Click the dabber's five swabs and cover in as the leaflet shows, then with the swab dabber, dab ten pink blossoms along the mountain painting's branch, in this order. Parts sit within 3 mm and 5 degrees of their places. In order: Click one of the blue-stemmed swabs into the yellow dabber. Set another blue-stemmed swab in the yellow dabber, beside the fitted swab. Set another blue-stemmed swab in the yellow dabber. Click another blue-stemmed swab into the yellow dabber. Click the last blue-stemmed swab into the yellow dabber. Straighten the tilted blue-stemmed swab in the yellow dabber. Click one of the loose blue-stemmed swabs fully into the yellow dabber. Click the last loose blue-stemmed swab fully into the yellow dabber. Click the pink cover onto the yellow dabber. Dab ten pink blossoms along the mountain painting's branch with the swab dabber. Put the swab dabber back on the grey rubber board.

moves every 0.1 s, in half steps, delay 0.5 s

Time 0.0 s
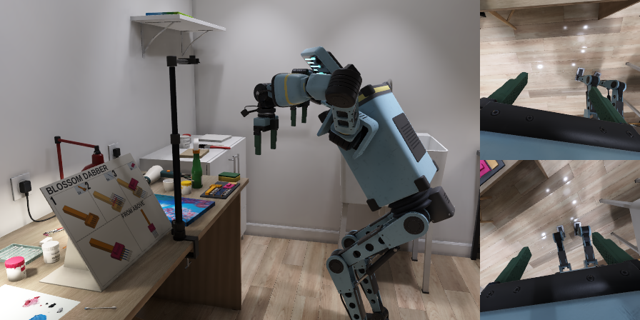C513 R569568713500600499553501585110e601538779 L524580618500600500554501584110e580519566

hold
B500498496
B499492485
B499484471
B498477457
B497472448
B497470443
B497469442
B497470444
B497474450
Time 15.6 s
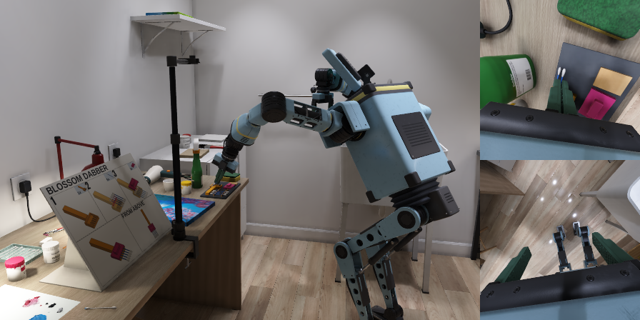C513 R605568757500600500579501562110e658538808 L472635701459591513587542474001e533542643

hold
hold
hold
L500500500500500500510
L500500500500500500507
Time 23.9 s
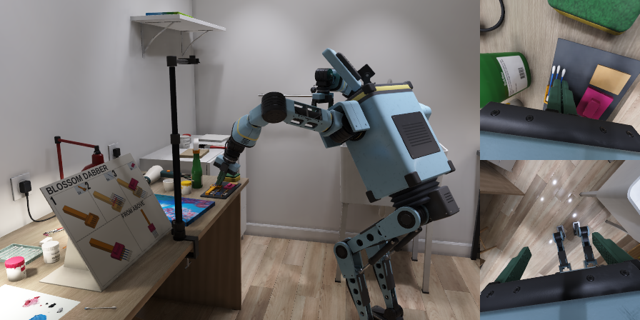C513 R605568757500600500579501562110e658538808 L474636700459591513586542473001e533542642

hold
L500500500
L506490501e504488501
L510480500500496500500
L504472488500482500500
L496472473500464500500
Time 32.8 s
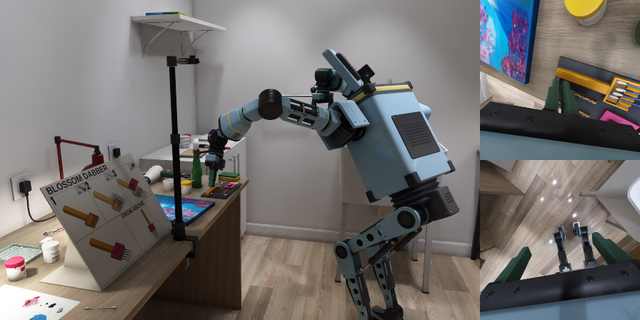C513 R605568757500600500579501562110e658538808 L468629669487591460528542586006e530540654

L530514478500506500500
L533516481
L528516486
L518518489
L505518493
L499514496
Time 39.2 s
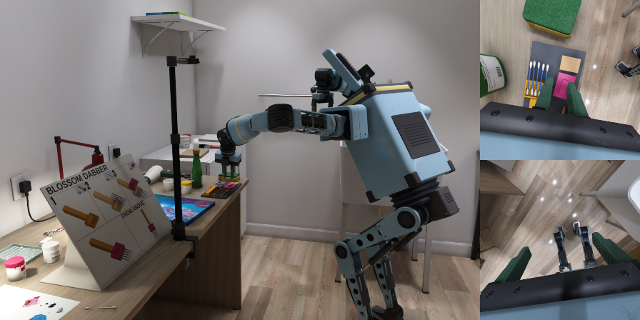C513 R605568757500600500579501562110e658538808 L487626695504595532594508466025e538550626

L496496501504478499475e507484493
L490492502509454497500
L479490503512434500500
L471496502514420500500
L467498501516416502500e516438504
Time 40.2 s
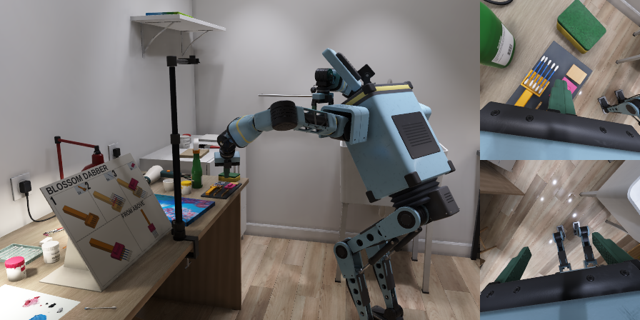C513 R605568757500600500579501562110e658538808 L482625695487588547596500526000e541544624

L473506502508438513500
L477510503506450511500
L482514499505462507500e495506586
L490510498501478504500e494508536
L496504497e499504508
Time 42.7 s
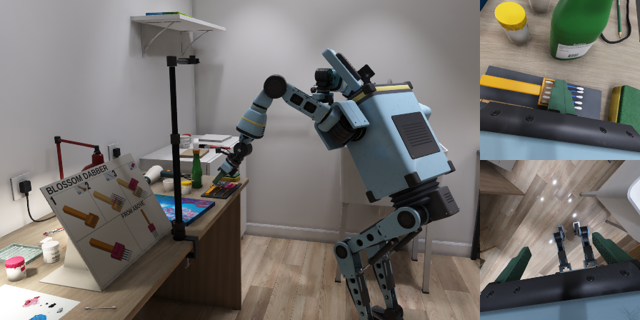C513 R605568757500600500579501562110e658538808 L470633697439577520531499595000e538523677

L500506498
L500506500
L500506498
L498504498
L496504497498498500500
L497504495
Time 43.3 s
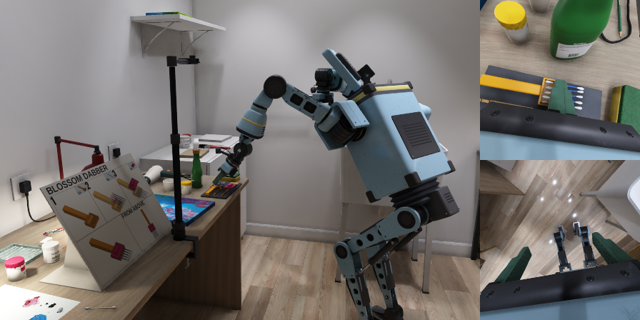C513 R605568757500600500579501562110e658538808 L470634697439577520531499595000e537523677

L499504496500500500500
hold
hold
hold
L500500500
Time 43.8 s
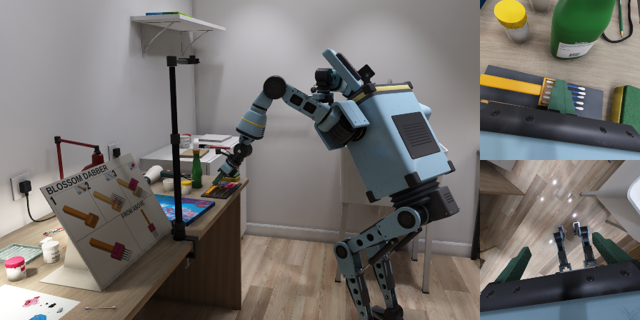C513 R605568757500600500579501562110e658538808 L470634696439577520530500595000e537524678

L502494500
L504492501
L508492499
L510498500
L510502500
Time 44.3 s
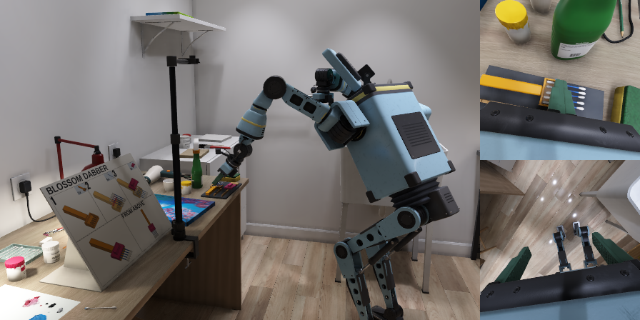C513 R605568757500600500579501562110e658538808 L469634696439576520530500595000e537524677

hold
L502500500
hold
hold
L500502500
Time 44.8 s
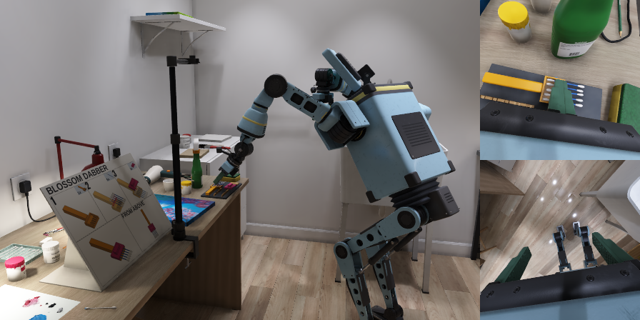C513 R605568757500600500579501562110e658538808 L471633696439577520530500595000e538522678

L500504502
L498506502
L498506500
L498504498
L498504498
L499504496
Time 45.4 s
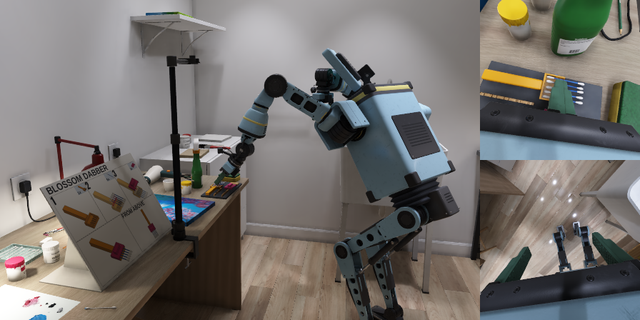C513 R605568757500600500579501562110e658538808 L472634696439577520530500595000e538522678

L497506495
L496508497
L496510497
hold
hold
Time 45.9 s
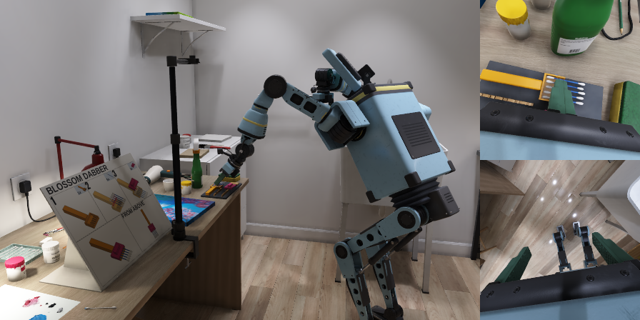C513 R605568757500600500579501562110e658538808 L472634696439576520530500595000e538523678

L498502500
L498494500
L500492500
hold
hold
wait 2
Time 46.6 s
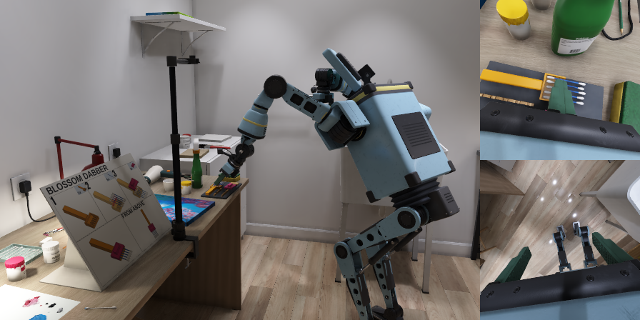C513 R605568757500600500579501562110e658538808 L471634696439577520530500595000e538523678

hold
L498500500
hold
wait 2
L501498504500512500500
L504496513500524500500
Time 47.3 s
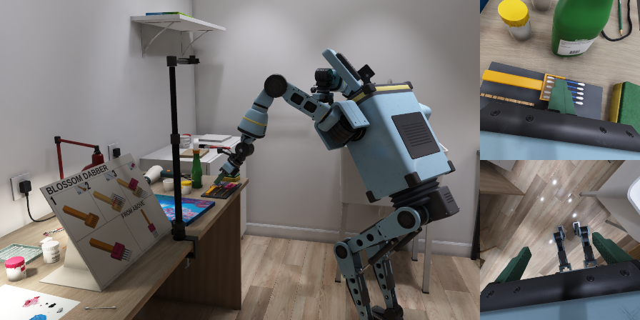C513 R605568757500600500579501562110e658538808 L471633696439576520530500595000e538522678

L510496528500528500500
L516500543500528500500
L515504545500520498500
L510504538500510498500
L505506521500504500500
L503508509
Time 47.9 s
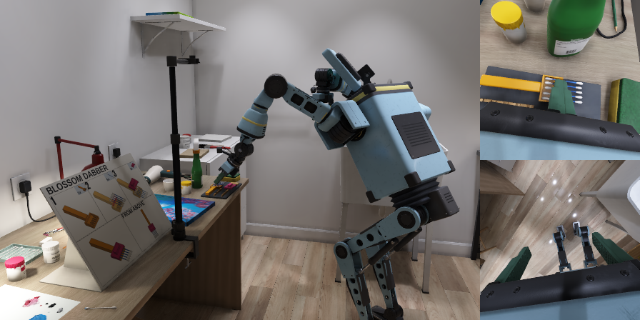C513 R605568757500600500579501562110e658538808 L472633698441576527541500591000e537522671

L502506502
hold
L500500500
hold
hold
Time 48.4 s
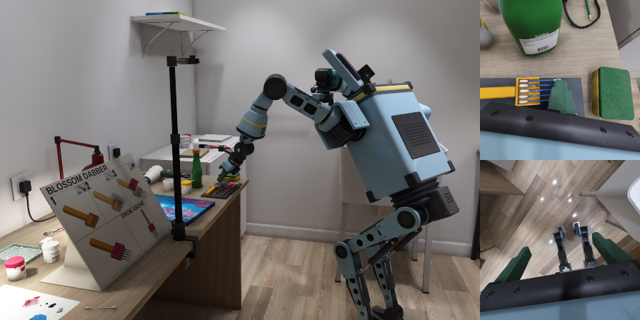C513 R605568757500600500579501562110e658538808 L475634707445577534552500585000e537523672

L498502500
L498504502
L500506502
L500504502
L501504506
L504504511
L505504517
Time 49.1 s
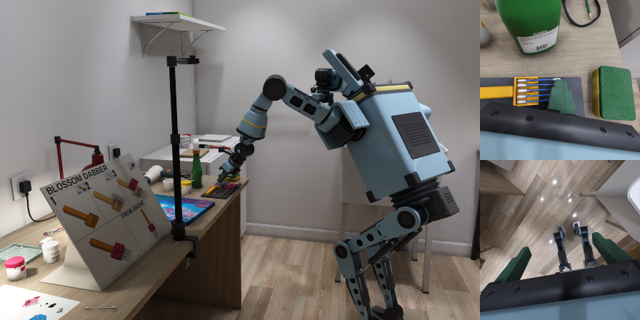C513 R605568757500600500579501562110e658538808 L475634707445577534552500585000e536524672

L507504521
L507500521
L507500517
L502500510
hold
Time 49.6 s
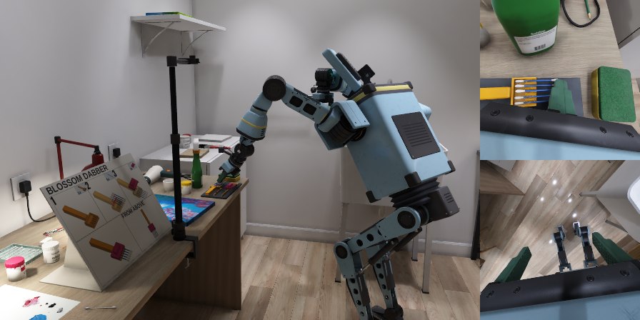C513 R605568757500600500579501562110e658538808 L475635709445577534552500585000e536525675

L500498500
hold
L500498500500500500510
L500492500
L500480498500504500500
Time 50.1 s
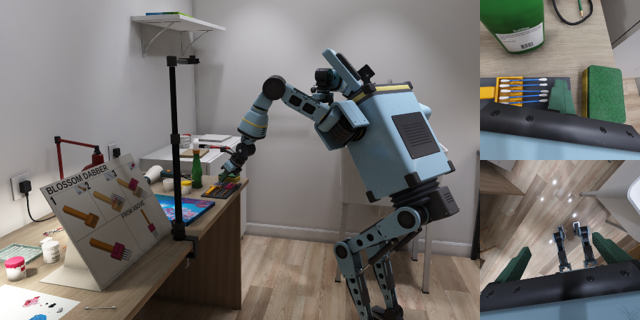C513 R605568757500600500579501562110e658538808 L477636713446577534552500585000e537524679

L502472488502520500500
L502472476502536500500
L500484472500540500500
L500494476500538500500
L497498479502536500500
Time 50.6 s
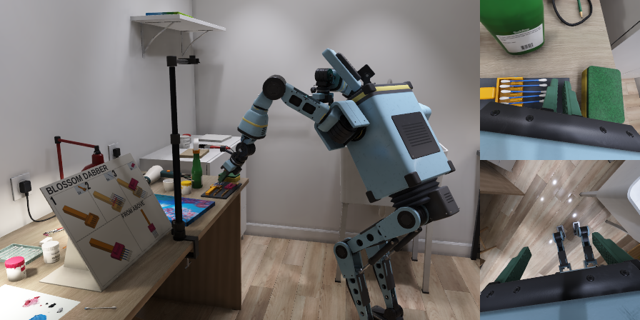C513 R605568757500600500579501562110e658538808 L477635713445577534552500585010e537524679

L499500480502534500500e513598366
L501500480500536500500e515596401
L499500482500540500500e515590429
L497504483502544500500e506578460
L497502481502546500500e501560482
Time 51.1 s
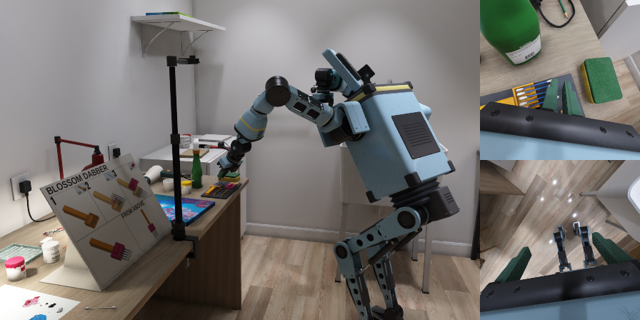C513 R605568757499600500579501562110e658538808 L476628707459576550577500564010e538534638

L495502479502548500500
L493502479502554500500
L490506476502558500500
L490508476502556500500
L491514482500548500500
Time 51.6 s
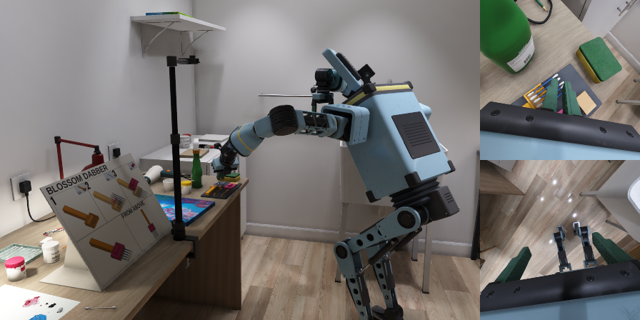C513 R605568757500600500579501562110e658538808 L475628701477576561593499536010e540553622

L494514489500538500500
L499508496500520500500
hold
hold
L498500500
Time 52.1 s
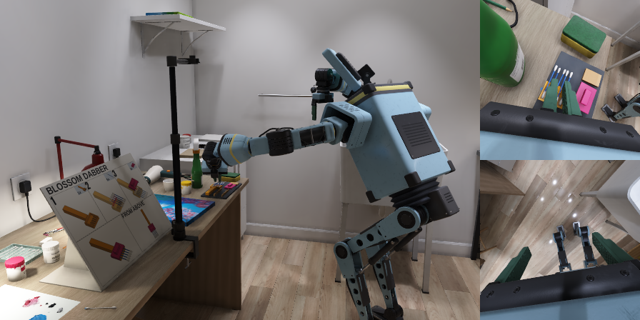C513 R605568757500600500579501562110e658538808 L473629694512574566598500482010e536581629

hold
hold
L497502493
L494504489500498500500
L495506491
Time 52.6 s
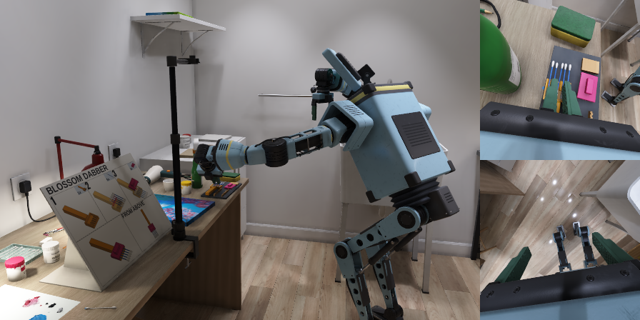C513 R605568757500600500579501562110e658538808 L472631692520574564595500470010e534585634

L499508496
L500508500
L500506500
hold
hold
